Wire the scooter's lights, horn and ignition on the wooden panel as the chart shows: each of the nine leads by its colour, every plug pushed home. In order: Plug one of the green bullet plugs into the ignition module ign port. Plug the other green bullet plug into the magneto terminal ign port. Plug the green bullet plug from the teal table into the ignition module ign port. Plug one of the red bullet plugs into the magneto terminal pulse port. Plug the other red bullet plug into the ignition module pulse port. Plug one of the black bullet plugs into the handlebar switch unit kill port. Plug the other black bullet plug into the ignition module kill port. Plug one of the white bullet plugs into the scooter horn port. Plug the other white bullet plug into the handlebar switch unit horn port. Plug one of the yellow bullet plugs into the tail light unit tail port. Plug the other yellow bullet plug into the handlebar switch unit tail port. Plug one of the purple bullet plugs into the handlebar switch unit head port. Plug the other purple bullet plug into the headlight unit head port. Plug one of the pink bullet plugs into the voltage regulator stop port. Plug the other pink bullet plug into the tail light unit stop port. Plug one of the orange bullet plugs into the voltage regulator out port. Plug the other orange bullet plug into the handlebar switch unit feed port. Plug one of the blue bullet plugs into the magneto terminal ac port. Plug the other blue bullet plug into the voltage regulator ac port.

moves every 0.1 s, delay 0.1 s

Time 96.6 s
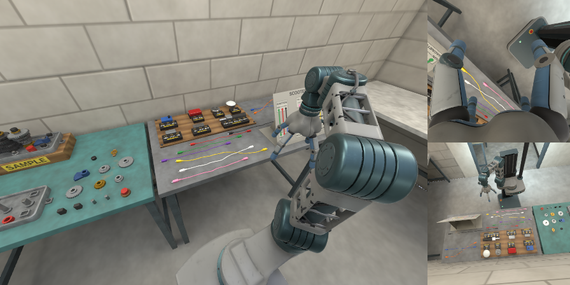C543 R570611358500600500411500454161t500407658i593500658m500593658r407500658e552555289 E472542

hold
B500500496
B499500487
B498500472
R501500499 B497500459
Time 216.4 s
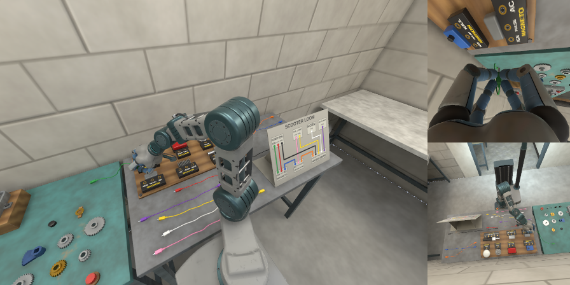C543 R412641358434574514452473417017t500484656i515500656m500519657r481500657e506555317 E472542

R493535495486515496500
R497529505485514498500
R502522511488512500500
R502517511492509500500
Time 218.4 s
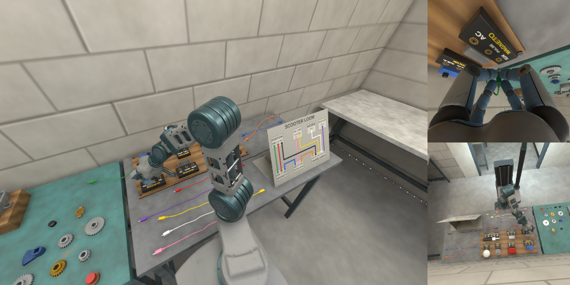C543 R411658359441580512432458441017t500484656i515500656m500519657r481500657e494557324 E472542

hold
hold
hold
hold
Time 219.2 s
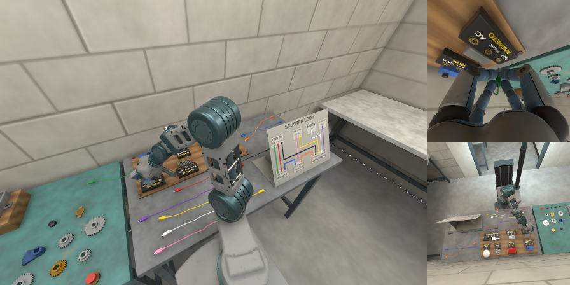C543 R411658359441580512432458441017t500484656i515500656m500519657r481500657e494557324 E472542

hold
hold
hold
hold
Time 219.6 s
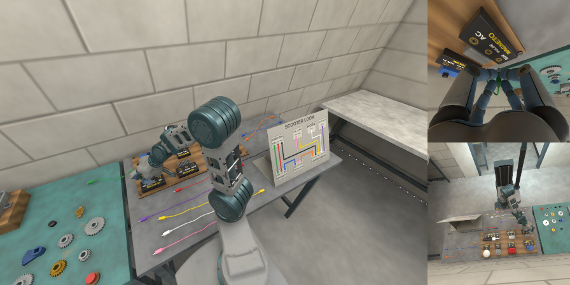C543 R411658359441580512432458441017t500484656i515500656m500519657r481500657e494557324 E472542

hold
hold
hold
hold
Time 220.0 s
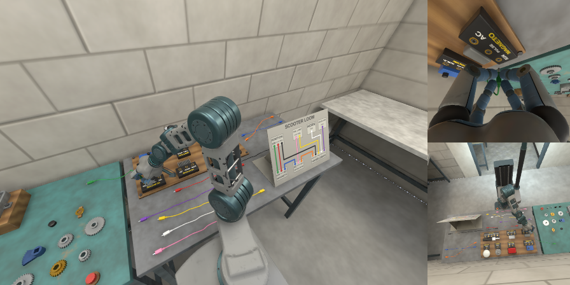C543 R411658359441580512432458441017t500484656i515500656m500519657r481500657e494557324 E472542

hold
hold
hold
hold
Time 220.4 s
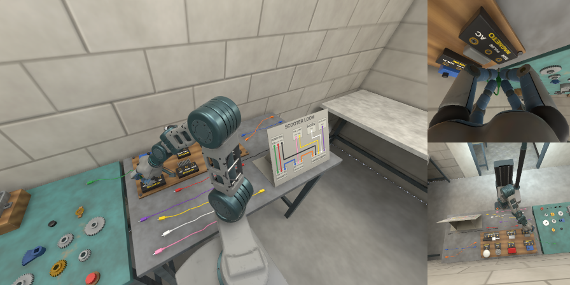C543 R411658359441580512432458441017t500484656i515500656m500519657r481500657e494557324 E472542

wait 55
R501507500
R502513500
R501513501
R500510500
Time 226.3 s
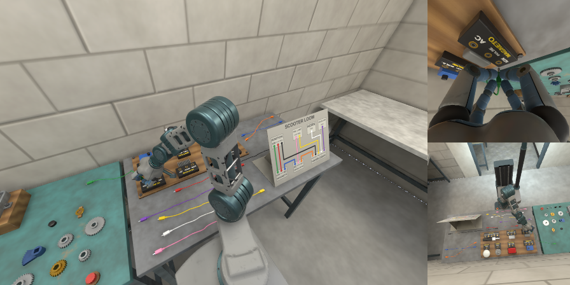C543 R412661359441580512431458441017t500484656i515500656m500519657r481500657e492558326 E472542

R498506500
R497504500
hold
R500501500
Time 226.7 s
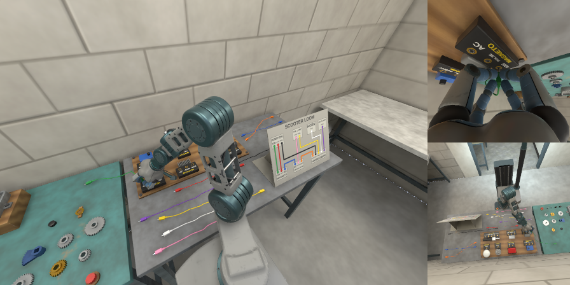C543 R411664359441580512432458441017t500484656i515500656m500519657r481500657e490558327 E472542

R503501500
R506501499
R507500499
R506501499
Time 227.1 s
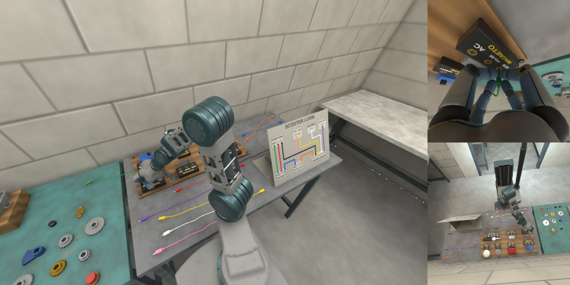C543 R412664359440579512432458441017t500484656i515500656m500519657r481500657e492558327 E472542

R505501499
R505501499
R504501499
hold
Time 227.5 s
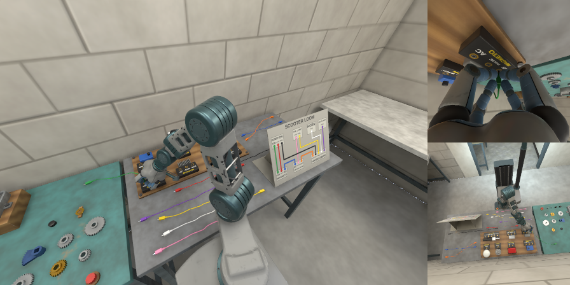C543 R414664359441580512432458441017t500484656i515500656m500519657r481500657e493558326 E472542

hold
hold
hold
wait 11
R500501501t500505498i492500496m500486494r514500494
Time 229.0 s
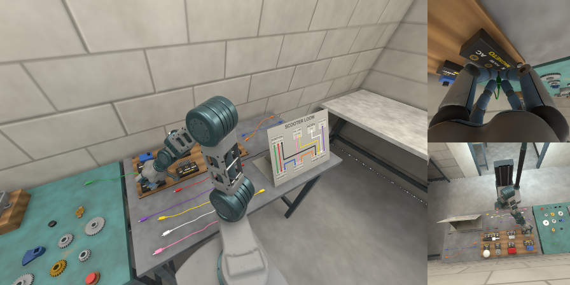C543 R415664358441580512432458441017t500484656i515500656m500519657r481500657e493558326 E472542

R499501501t500513493i480500488m500474485r526500485
Rt500520488i470500479m500464475r536500475
R499503500t500514491i479500485m500467478r532500478
R500505500t500507496i489500492m500475485r524500485
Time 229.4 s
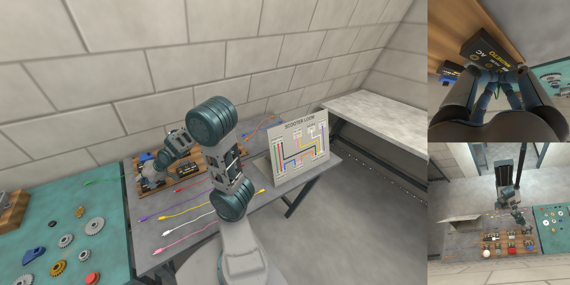C543 R414664359440579512432458441009t500490653i507500651m500518657r484500656e493558327 E472542

R500507500t500501500i498500498m500484492r515500492
R500510500t500495502i507500502m500493496r506500497
R500513500t500492503i510500504m500496498r503500499
R500514500
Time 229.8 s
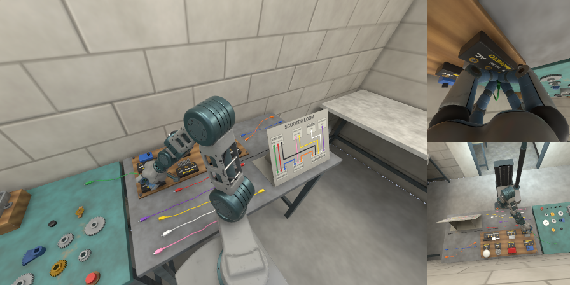C543 R414667359440579512432457441015t500486654i512500653m500519657r482500657e491559328 E472542

Rt500499500i499500499m500489495r510500495
Rt500508496i485500491m500475486r524500486
Rt500516491i473500482m500464476r535500476
Rt500515491i475500483m500464476r535500476
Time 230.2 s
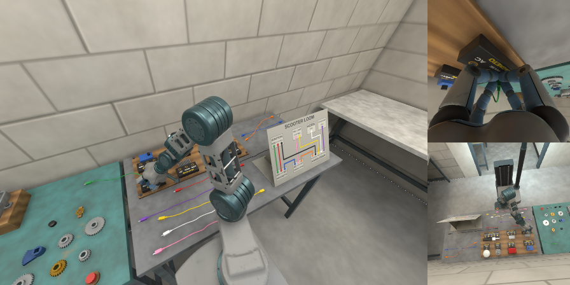C543 R414668359440579512432457440009t500490652i508500651m500518656r483500656e490559329 E472542

Rm500465476
hold
Rt500514492
R500500500500500500500
hold
R499501500t500513491
Ri479500484
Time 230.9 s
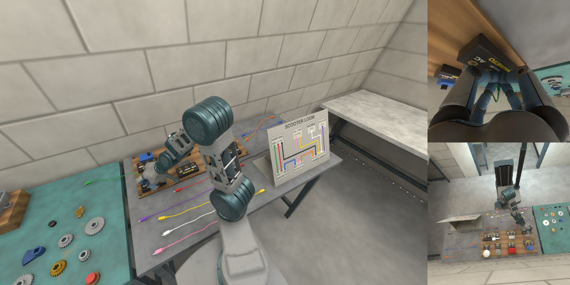C543 R414667359439578512432457440008t500490652i507500651m500517656r484500656e490559329 E472542

R500500500t500512491i480500484
Rt500511492
Ri481500484
Rt500510492i482500485
hold
R500502500t500506495i488500489m500470481r529500481
R501505500499500499500t500494502i503500500m500487493r512500493
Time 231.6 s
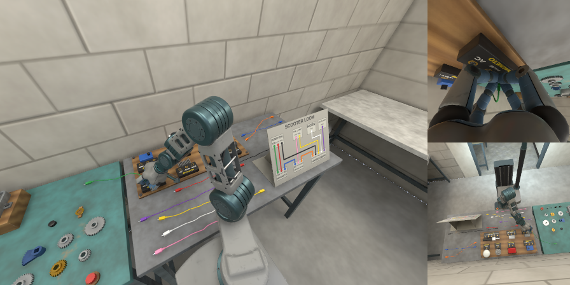C543 R414667359439579512432457440009t500489650i507500649m500518656r484500656e490559329 E472542

R501506500499500498500t500482506i519500507m500503500r495500500
R501506500t500480507i522500508m500508501r491500501
Rt500483507i518500507m500508502r490500502
Rt500483508i516500507m500507502r492500502
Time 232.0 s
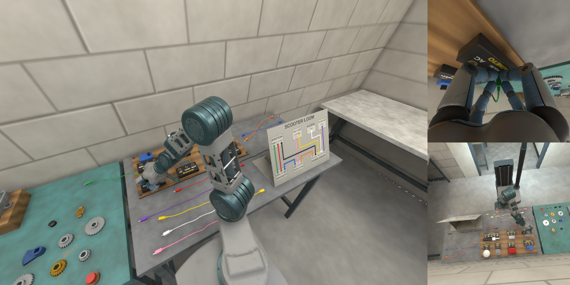C543 R413667359440579512432457440022t500483652i517500652m500524657r476500657e490559329 E472542

Rt500486506i512500505m500500499r499500500
R502507501t500492503i504500502m500491496r510500496
R502506501t500497501i497500499m500484493r517500493
R502505501t500499500i493500497m500483492r518500492
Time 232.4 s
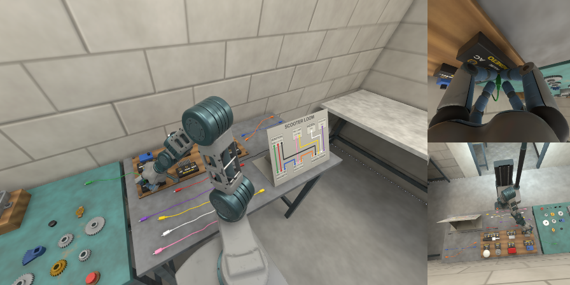C543 R414667359440579512432457440018t500483652i517500652m500519655r480500655e490559328 E472542

R502501500t500500501m500486494
R502498500i496500499m500488495r512500495
R502494500t500491506i514500507m500507503r493500503
R502488500t500489506m500509503r491500503
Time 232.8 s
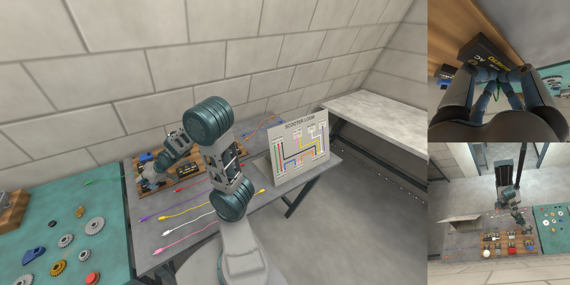C543 R414666358441580511431458441019t500481654i513500652m500519656r481500656e492559327 E472542

R506482499t500491505i512500506m500510503r491500503
R512479498t500498501m500505501r495500501
R518476497t500501499m500501500r499500500
R521472496m500498500r501500500
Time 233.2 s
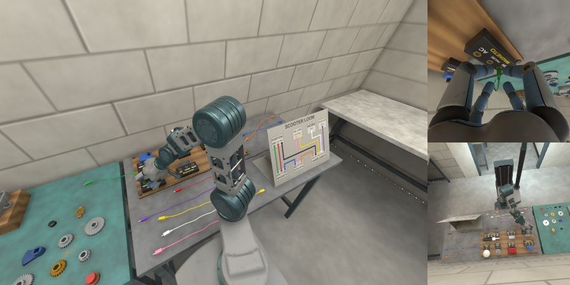C543 R419658358441580512431458441035t500474658i525500658m500527658r473500658e501556322 E472542

R516478496
R507490498m500499500r501500500
hold
hold
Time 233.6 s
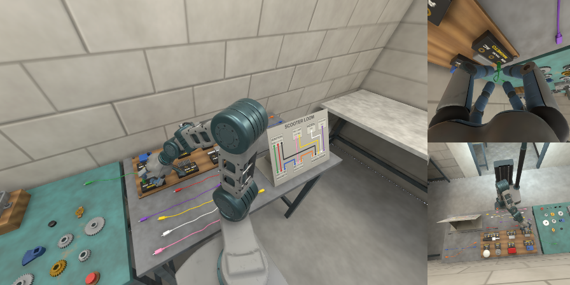C543 R423652357441580512431458441032t500474657i525500658m500526658r474500658e508555318 E472542

R498490500496505500500t500498500i502500500m500502500r498500500
R496481500492510501500t500494500i506500500m500506500r495500500
R492479500488514501500
R489481501486518501500
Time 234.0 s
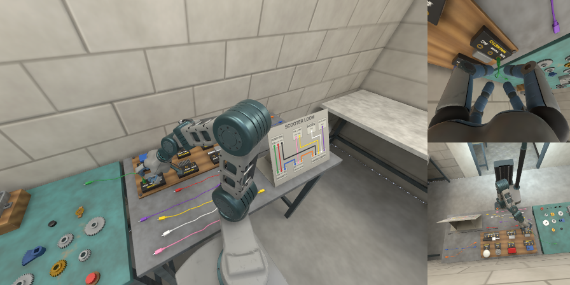C543 R421646357441580511425451454041t500470657i530500658m500530658r470500658e509555316 E472542

R485483502484520501500
R483484502484520501500
R480486503484519501500
R477487502484519502500
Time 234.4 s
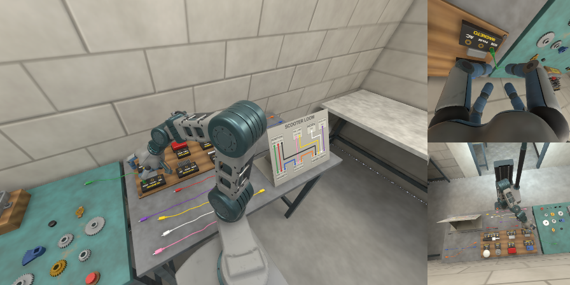C543 R415639358443582509418444490044t500468657i531500658m500531658r469500658e505555316 E472542

R474489502484519502500
R473490503484520502500
R470491503484520502500
R468492503484519502500
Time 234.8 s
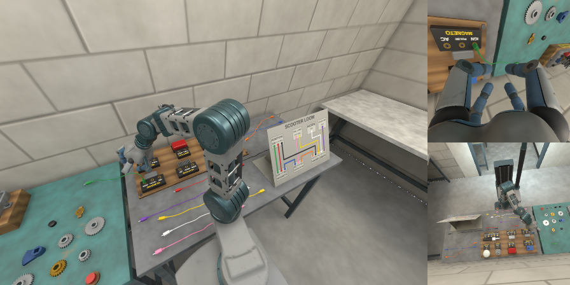C543 R403635359443582506422444527044t500468657i531500658m500531658r469500658e496556318 E472542

R466495504484519502500
R466497504483519502500
R464498504483519503500
R463499504483519503500
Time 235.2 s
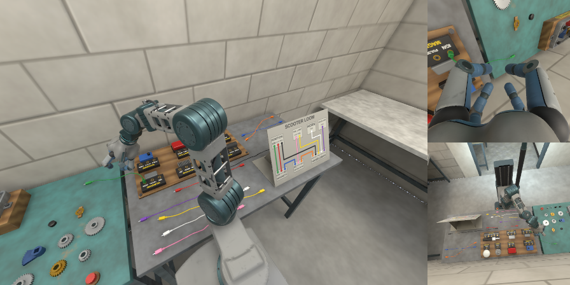C543 R388633360442581501436453560044t500468657i531500658m500531658r469500658e483558324 E472542

R462501504483519502500
R462503504483519502500
R462506504483518502500
R463508504482518502500
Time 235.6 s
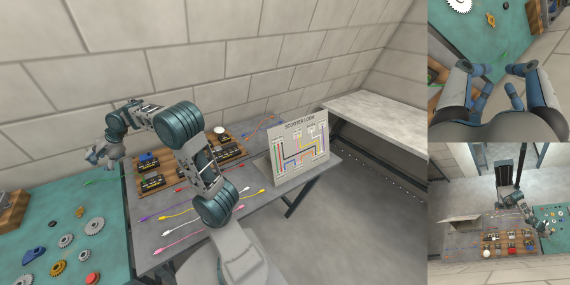C543 R372634362440580497457471585044t500468657i531500658m500531658r469500658e469563329 E472542

R463510504482518502500
R463511504482517502500
R465514504482517502500
R467517504481517502500
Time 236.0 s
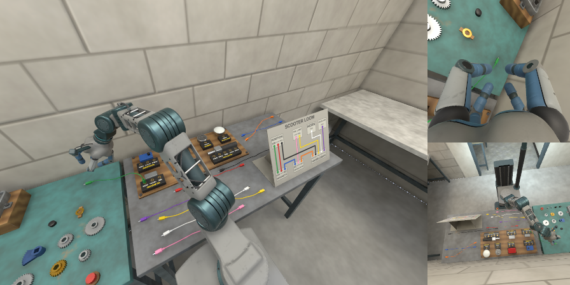C543 R357639364437578491481495598044t500468657i531500658m500531658r469500658e456573335 E472542

R469520504480517502500
R471522504480516501500
R474525503480515501500
R477527503480515501500
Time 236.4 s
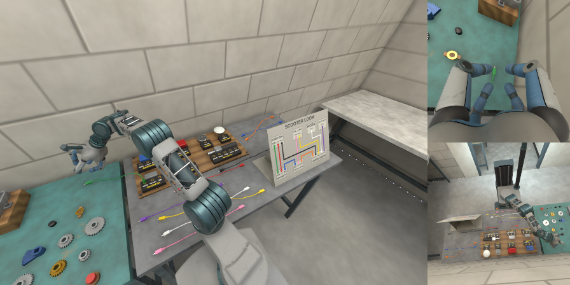C543 R344648365434573484504524597044t500468657i531500658m500531658r469500658e446587341 E472542

R481530503479514500500
R486532502480512499500
R492532502486509499500
R496526501492505500500
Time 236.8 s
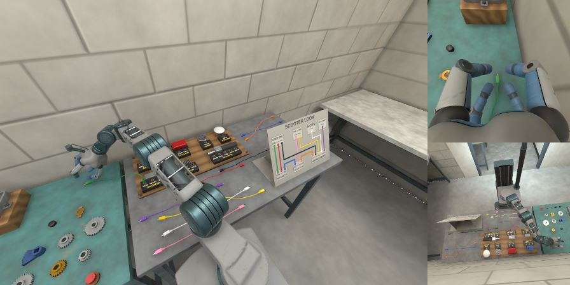C543 R338661365432569477521549585044t500468657i531500658m500531658r469500658e440605346 E472542

R498515501496502501500
hold
hold
hold
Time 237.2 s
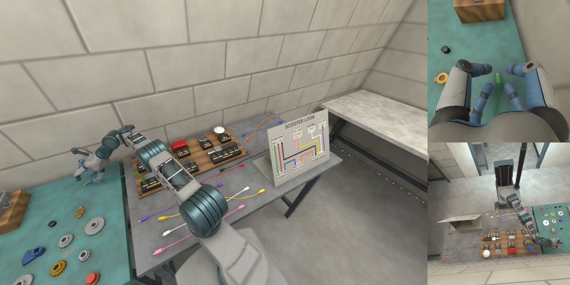C543 R337665366431568476522552583044t500468657i531500658m500531658r469500658e439610348 E472542

R498506500t500505500i494500500m500494500r505500500
R495512500500501500500
R493515500t500505500
R494514500t500503499i495500498m500495498r505500498e495529499
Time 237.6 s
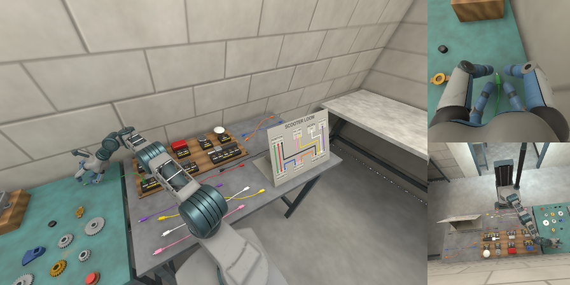C543 R336669366431568476523552582034t500473657i526500658m500526658r473500658e438615347 E472542

R497512500t500501500i499500500m500499500r501500500
R499509500
R500505501
R500503501
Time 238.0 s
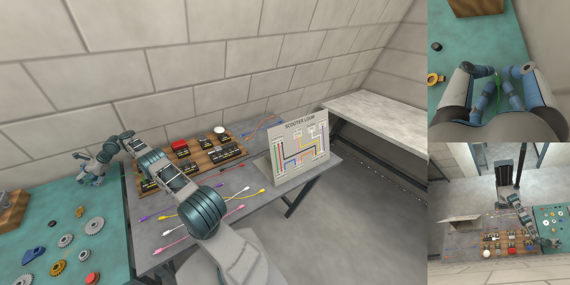C543 R335673365431568477523552583032t500474657i525500658m500525658r474500658e437621347 E472542

Re500496500
R500501500
Rt500510500i494500500m500494500r506500500e500496500
Re500496500
Rt500505500i494500500m500494500r506500500e500495499
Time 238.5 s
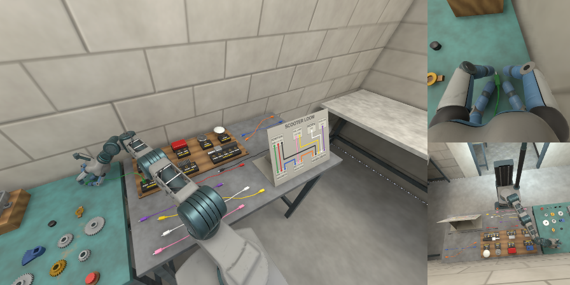C543 R335673365431568477523552583025t500479658i523500658m500523658r477500658e437621347 E472542

Rt500503500i494500500m500494500r506500500e500495499
Rt500502499i496500498m500496498r504500498e500495499
Rt500503498i496500497m500495497r505500497e500495499
Ri498500498e500495500
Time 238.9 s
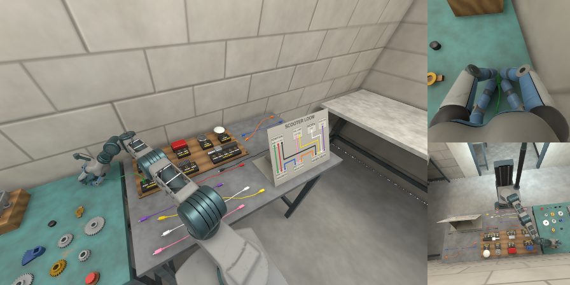C543 R335673365431568477523552583017t500484657i516500657m500520658r480500658e437621347 E472542

Re500495500
Re500495500
Re500495500
Re500495500
Re500495500
Re500495500
Re500495500
Re500495500
Re500495500
Re500495500
Re500495500
Re500495500
Re500495500
Re500495500
Re500495500
Re500495500
Re500495500
Re500495500
Re500495500
Re500495500
Re500495500
Re500495500
Re500495500
Re500495500
Re500495500
Re500495500
Re500495500
Re500495500
Re500495500
Re500495500
Re500495500
Re500495500
Re500495500
Re500495500
Re500495500
Re500495500
Re500495500
Re500495500
Re500495500
Re500495500
Re500495500
Re500495500
Re500495500
Re500495500
Re500495500
Re500495500
Re500495500
Re500495500
Re500496500
Re500496500
R500501500
Re500496499
